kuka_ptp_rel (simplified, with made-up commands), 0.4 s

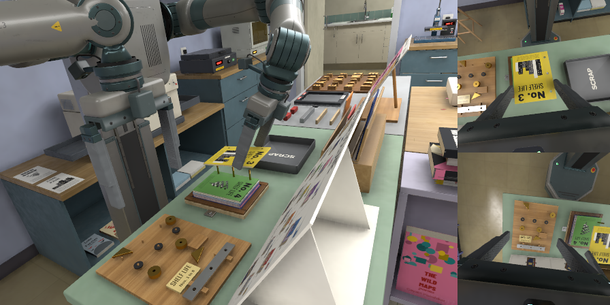R joints 91 66 -90 120 91 -90 53, 504 -370 186, 0 0 -100, 0 100 0, 128. L joints 94 -3 -111 66 -55 82 -115, 554 -103 124, -41 -2 -91, -5 100 1, 107. Torso joints 784. Camera 891 -651 431, -53 73 -42, 83 54 -11

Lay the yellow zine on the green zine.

R: PTP_REL {A1 -0.02, A2 -0.11, A3 -0.02, A4 0.02, A5 -0.04, A6 -0.01, A7 0.13}
L: PTP_REL {A1 -2.78, A2 -2.47, A3 -0.85, A4 -4.25, A5 1.69, A6 0.73, A7 -2.03}
L: GRIP(96.9)
